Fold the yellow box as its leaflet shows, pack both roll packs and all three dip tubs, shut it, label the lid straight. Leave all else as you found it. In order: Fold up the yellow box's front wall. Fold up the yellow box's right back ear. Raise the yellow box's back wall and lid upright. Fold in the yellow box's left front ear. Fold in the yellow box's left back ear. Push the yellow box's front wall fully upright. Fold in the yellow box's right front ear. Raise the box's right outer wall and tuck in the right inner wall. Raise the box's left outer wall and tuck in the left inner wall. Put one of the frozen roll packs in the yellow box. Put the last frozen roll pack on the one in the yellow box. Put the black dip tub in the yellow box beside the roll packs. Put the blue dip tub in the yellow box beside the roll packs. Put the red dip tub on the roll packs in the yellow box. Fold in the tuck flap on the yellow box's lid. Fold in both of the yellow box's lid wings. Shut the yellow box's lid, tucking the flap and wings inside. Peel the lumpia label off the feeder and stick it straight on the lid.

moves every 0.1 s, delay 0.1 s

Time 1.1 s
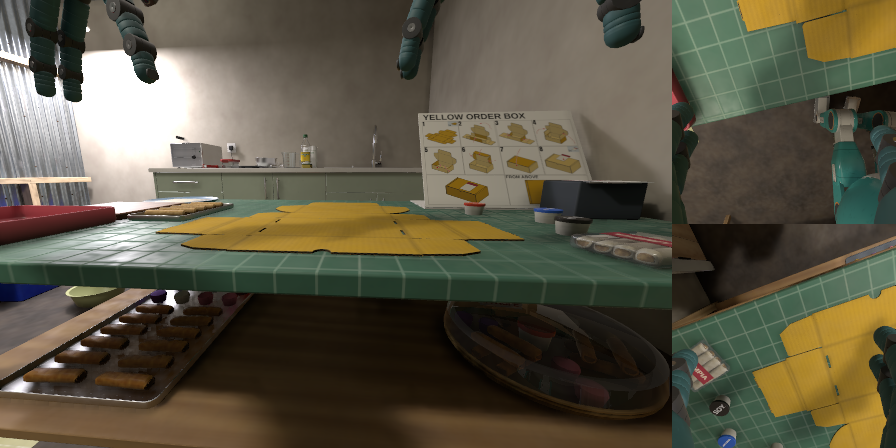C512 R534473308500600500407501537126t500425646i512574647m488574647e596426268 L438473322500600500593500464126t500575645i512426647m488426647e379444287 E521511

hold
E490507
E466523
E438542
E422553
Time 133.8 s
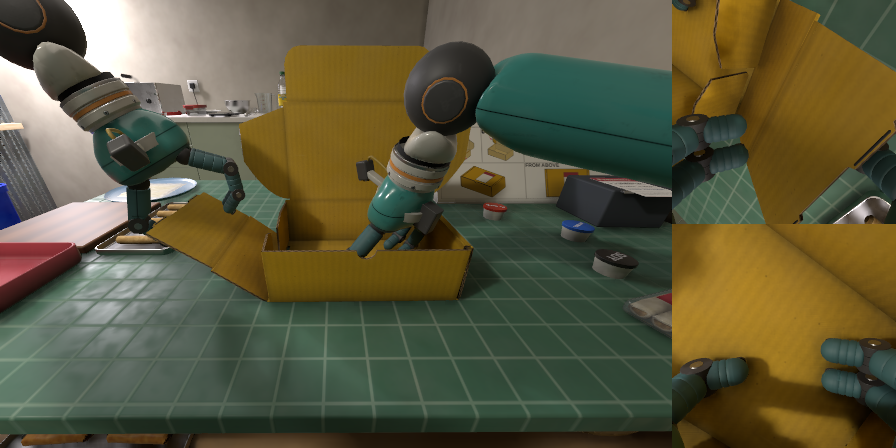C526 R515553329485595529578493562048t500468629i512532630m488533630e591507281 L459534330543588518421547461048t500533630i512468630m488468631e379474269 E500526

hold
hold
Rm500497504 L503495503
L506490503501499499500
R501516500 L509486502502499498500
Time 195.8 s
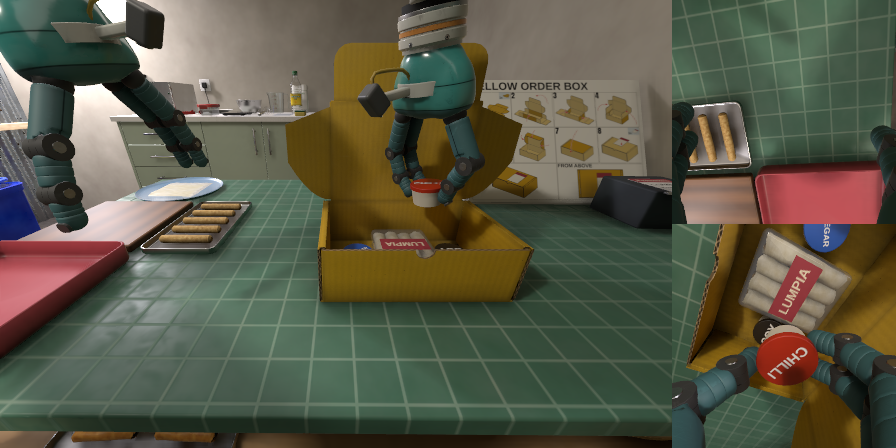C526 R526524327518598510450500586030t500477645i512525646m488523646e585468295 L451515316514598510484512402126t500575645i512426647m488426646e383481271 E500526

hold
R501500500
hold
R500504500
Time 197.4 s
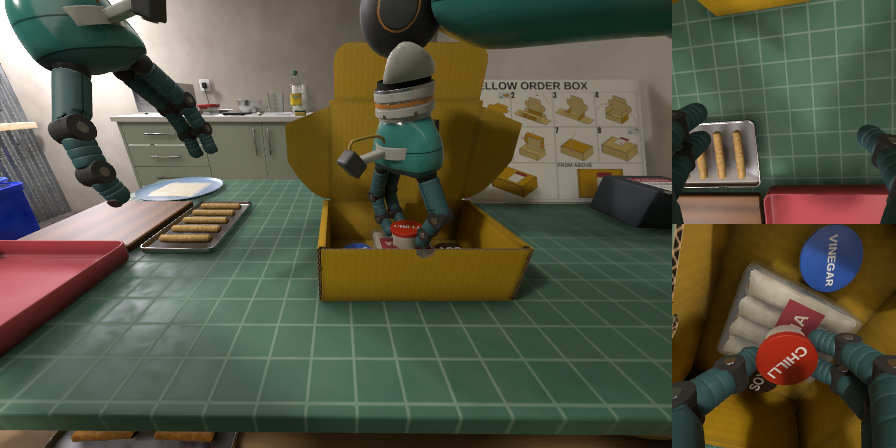C526 R525537327518598511449500586034t500475645i512526647m488525647e584475295 L458509322538592512491517402106t500562645i512438647m488438647e383486270 E500526

R510460499500501502500t500499500i500501500m500501500 L536471536501494460500t500495500i500512500m500512500
R524463499499502507500t500498500i500501500m500501500e530480490 L537472536502494460500t500495500i500511500m500511500
R542476499499504512500e551487477 L537473535502494460500t500494500i500512500m500511500
R555486498499506515500t500499500e563494464 L534476531502494465500t500493500i500512500m500512500
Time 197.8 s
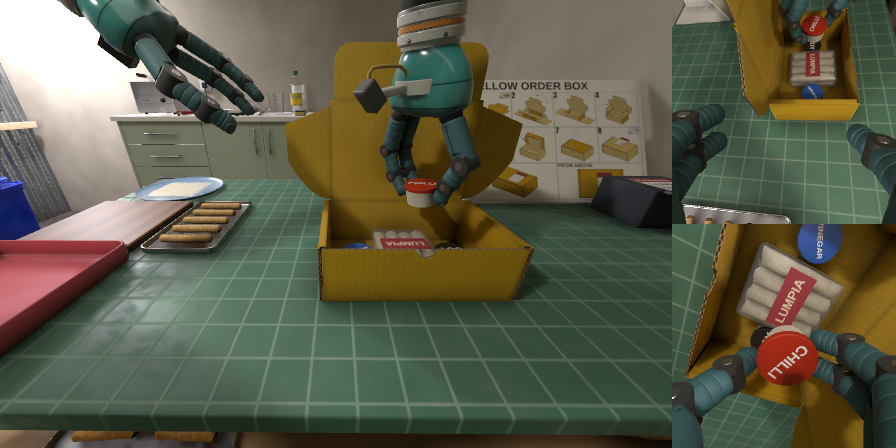C526 R532521327511599510451496587037t500473645i512528647m488526647e598467290 L475496339582554519510518402086t500555646i512452647m488452647e392501272 E500526

R561491498499507516500e563495455 L528480524501495472500t500492500i500512500m500512500
R562491498499507516500 L518487516501497480500t500491500i500512500m500512500
R561492498499507516500 L507495507501498491500t500491500i500512500m500512500
R557492501499508517500t500502500i500498500m500498500 Lt500491500i500510500m500510500
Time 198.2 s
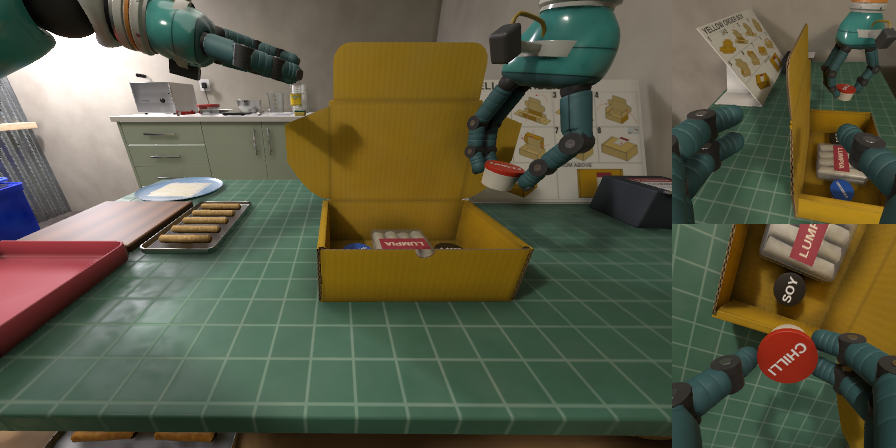C526 R558517326487599509463487592038t500473645i512528647m488527647e623464269 L485488348595521524522513403063t500546646i512466647m488465647e401510273 E500526

R550491507498511518500t500507498i500494498m500493498 Lt500490500i500505500m500505500
R535490521495516518500t500513496i500489497m500489497 Lt500488500i500504500m500504500
R514489538492523518500t500513496 Lt500488500i500502500
R500490543491525516500t500511497i500491498m500492498 Lt500494499i500507499m500508499
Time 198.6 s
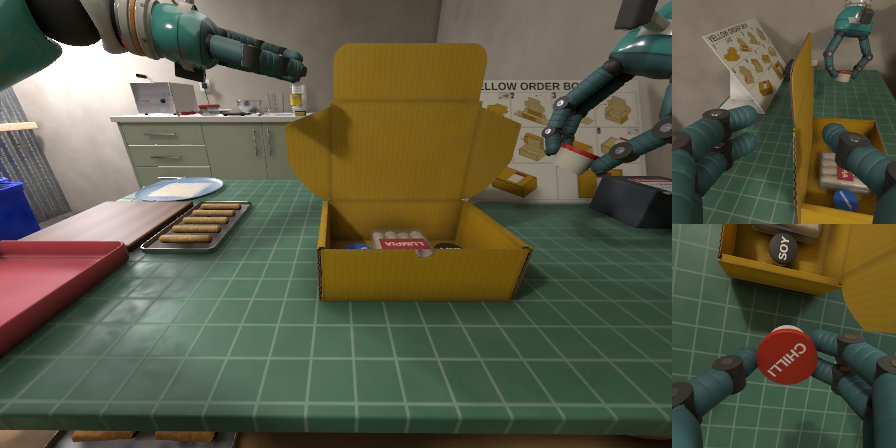C526 R576512333463592509488485598032t500475644i512526646m488524646e628465262 L485487348595520525522514404044t500534646i512473647m488473647e401510273 E500526

R495492538491521513500t500508498e484506523 Lt500497500i500501500m500501500
R495494526494515509500t500507499i500493499m500494499 Lt500494499i500504499m500504499
Rt500506499i500494499 Lt500498500i500498500m500497500
Rt500506499m500495499 Li500498500
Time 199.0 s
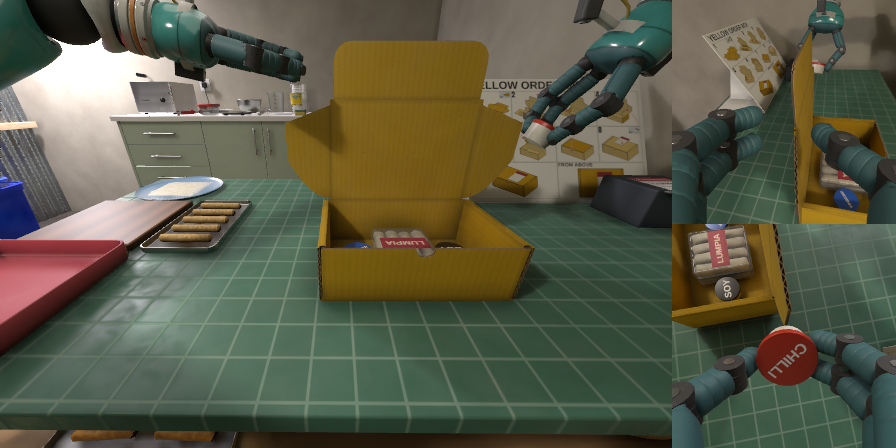C526 R574509347450586511517497599032t500475645i512526646m488524646e623466269 L485487348595520525522514404033t500527645i512477646m488477646e401509273 E500526

R500500500t500505499i500495499m500496499
Rt500504499i500496499m500497499
Rt500503500i500497500m500498500
R501500499t500507498i500495499m500495499
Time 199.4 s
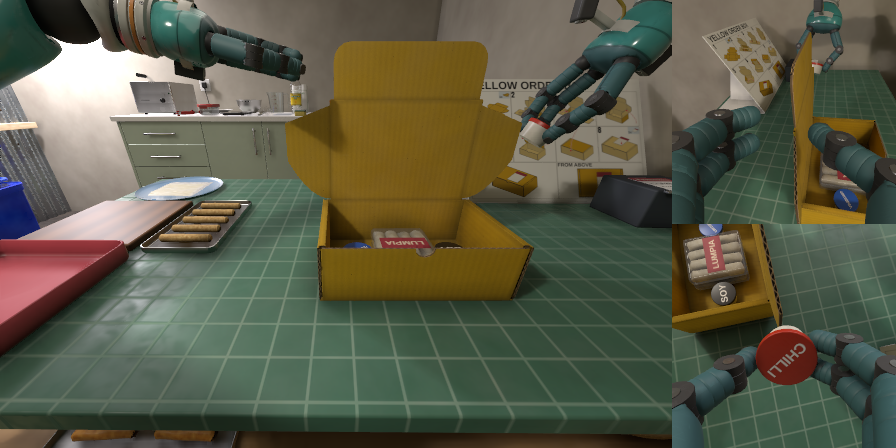C526 R574509347450586512517497599033t500475645i512526646m488524646e623466269 L485487348595520525522514404035t500527645i512475646m488474646e401510273 E500526

R503500499t500512496i500491498m500491498
R504500498t500514495i500489497m500489497
R505500498t500514496i500488497m500488497
R505503491501496497500i500488497
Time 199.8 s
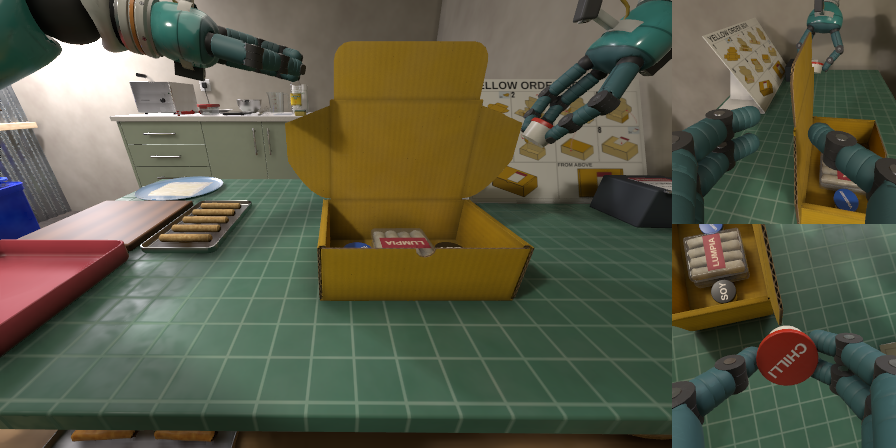C526 R575509347451586512517496599031t500476644i512525646m488523646e624466268 L485487348595520525522514404035t500527645i512475646m488474646e401510273 E500526

R503508479503490491500
R496513469505484485500t500513496i500488497
R486516462506479481500
R472518466503482481500
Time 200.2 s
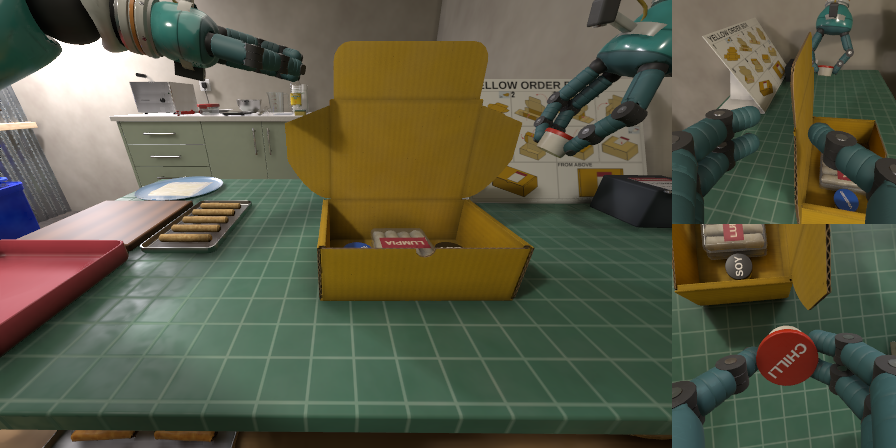C526 R575513336464593509497489599030t500476645i512525646m488523646e628464263 L485487348595520525522514404035t500527645i512475646m488474646e401510273 E500526

R455516481500490485500
R443514494498496489500
R438512498497500490500e460510544
R437512499497501490500e453508544 L500500500
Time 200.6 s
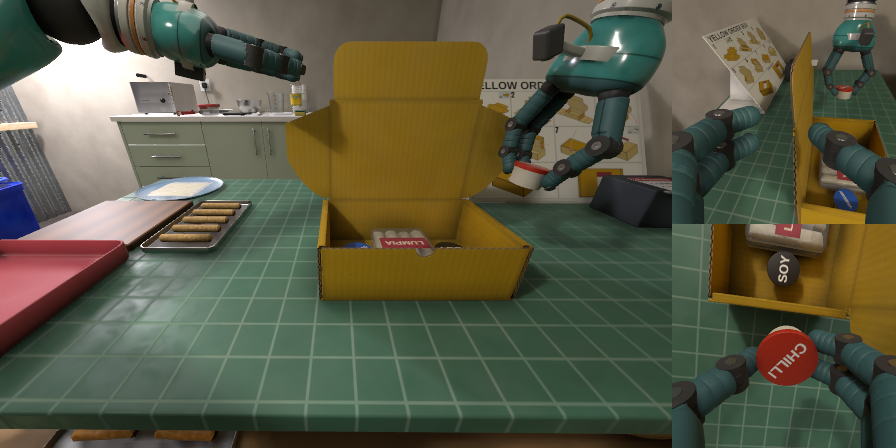C526 R555520328483598505481492598030t500476645i512525646m488523646e616467276 L485487348595520525522514404035t500527645i512475646m488474646e401509273 E500526

R438511499497501491500e447508541
R444511499497501492500e449507534
R456508499498500493500
R471506499499500496500
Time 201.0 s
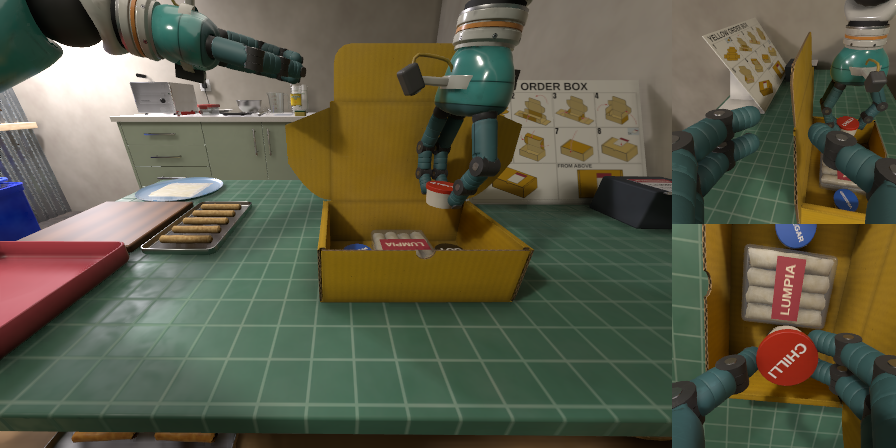C526 R530525328497600501481499598030t500476645i512525646m488523646e594471291 L485488348595520525522513403035t500527645i512475646m488474646e401510272 E500526

R488502500500500499500
hold
hold
R500500500
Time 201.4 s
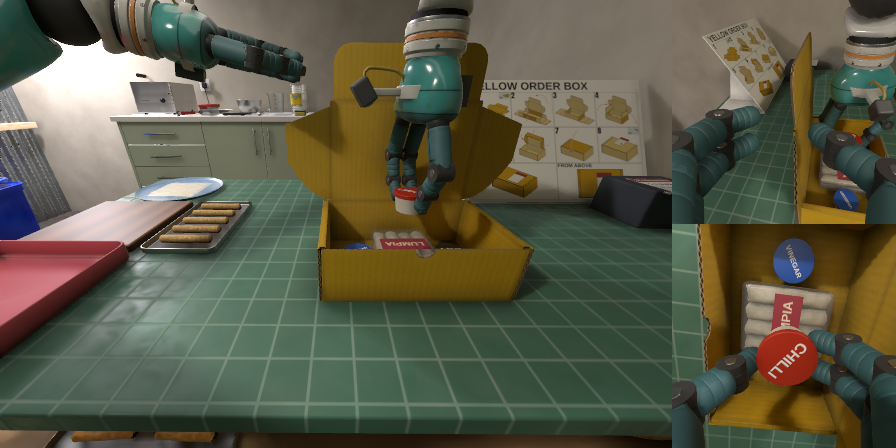C526 R525527327500600500481500598030t500476645i512525646m488523646e591471293 L485487348595520525522514404035t500527645i512475646m488474646e401510272 E500526

R500506500
R500516500
R500523500
R500524500
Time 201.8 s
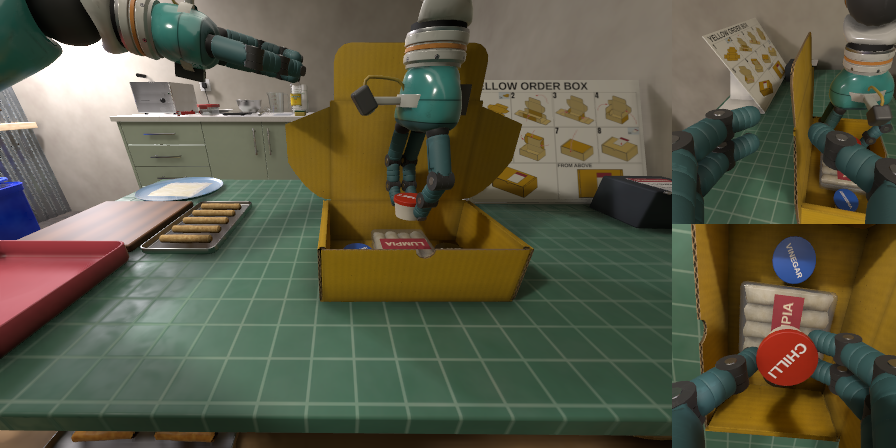C526 R525531327500600500481500598030t500476645i512525646m488523646e591474293 L485488348595520525522514404035t500527645i512475646m488474646e401510272 E500526

R500520500
R500513500
R500508500t500507498i500494499m500495499
Rt500501500i500499500m500499500
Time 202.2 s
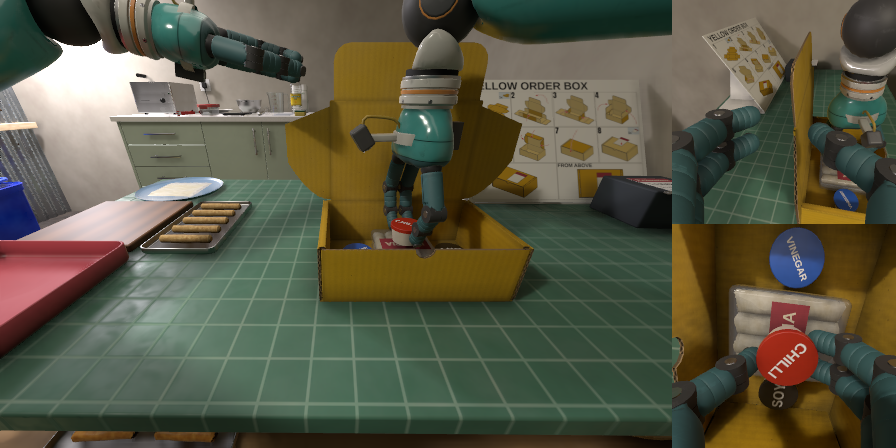C526 R525539327500600500481500598030t500476645i512525646m488523646e591478292 L485487348595520525522514404035t500527645i512475646m488474646e401510272 E500526

Rt500498500i500501500m500501500
Rt500497500i500503500m500503500
Rt500497500i500504500m500504500
Rt500492500i500508500m500509500
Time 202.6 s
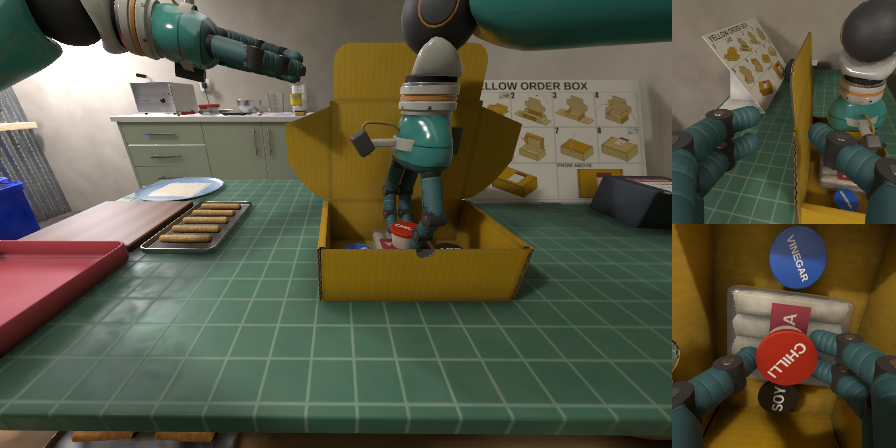C526 R525539327500600500481500598036t500473645i512527647m488525647e591478292 L485488348595520525522514404035t500527645i512475646m488474646e401510272 E500526

Ri500506500
hold
Rt500497500
hold
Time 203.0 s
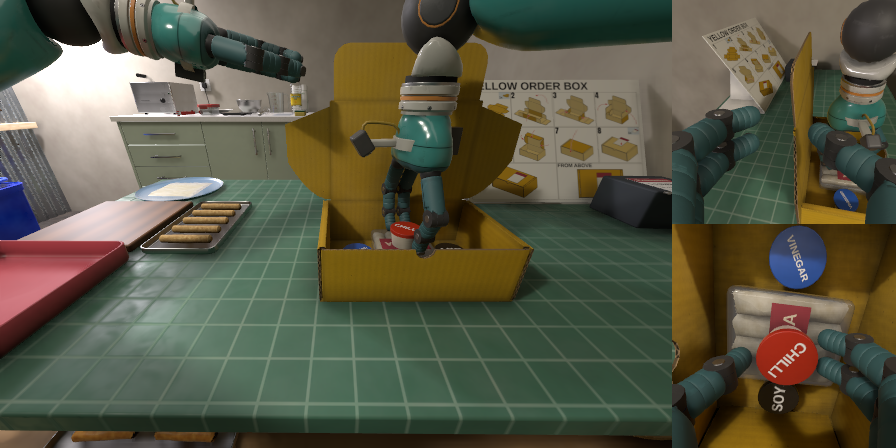C526 R525539327500600500481500598050t500466645i512534647m488533647e591478292 L485488348595520525522514404035t500527645i512475646m488474646e401510272 E500526

hold
hold
R500486500
R501472500t500504501i500496500m500496500
R507463499500500501500i500495500m500495500
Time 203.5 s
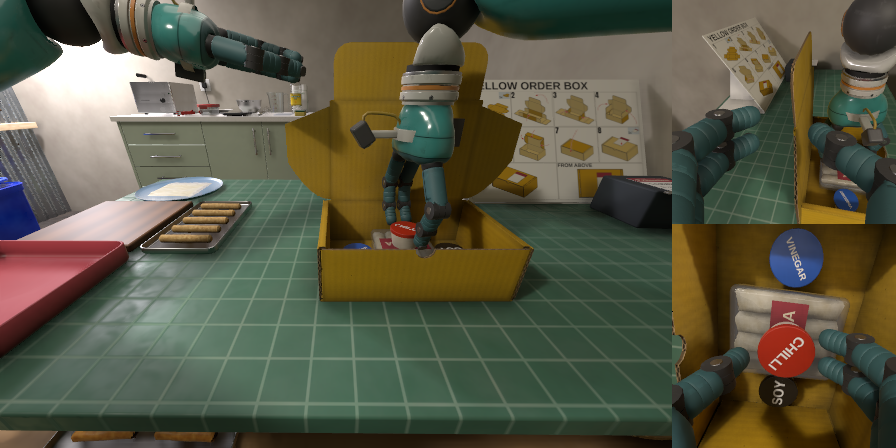C526 R525533327500600501481499598050t500466645i512533647m488533647e591475292 L485487348595520525522514404035t500527645i512475646m488474646e401510272 E500526

R516462499501499502500t500504500i500495500m500495500
R534471499502498505500i500498500m500498500e536482482
R551483498503497508500t500508498i500494499m500494499
R559489497503497510500t500503500i500498500m500498500 L502500500
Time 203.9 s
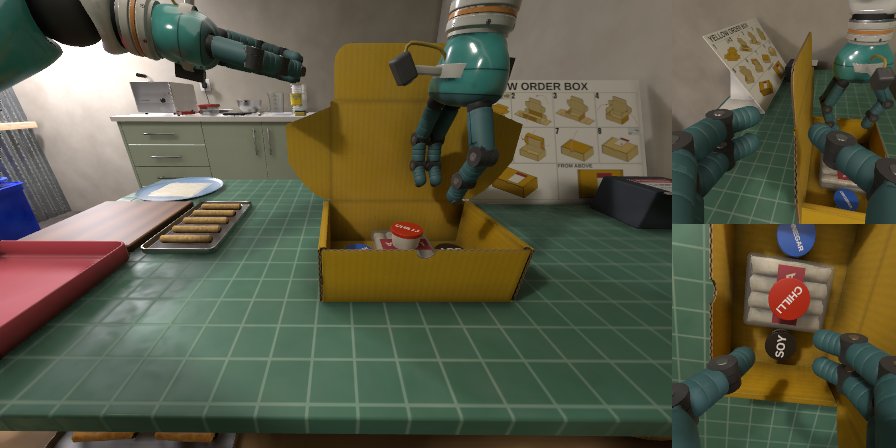C526 R539521327492600504479495598041t500471645i512529647m488528647e606468284 L485488348595520525522514404035t500527645i512475646m488474646e401510272 E500526

R560491497503496510500t500506499i500495499m500495499 L503500500
R560490498504496510500t500497501i500502500m500502500 L504500500
R558490499503497510500t500499500i500501500m500501500 L506500500
R552490505502500511500t500502500i500498500m500498500 L511500500
